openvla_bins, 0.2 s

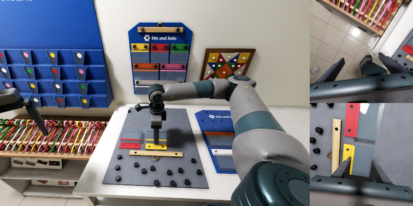R 9 177 668, 0 83 55, 3 -55 83, 72. L -446 123 407, 0 84 54, 82 -31 48, 128. Base. Head -35 33. Camera 1344, 0 -84 -55

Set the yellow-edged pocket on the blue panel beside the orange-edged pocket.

134 114 121 127 137 134 138 128 128 128 128 128 128 255 128 128 128 128 128
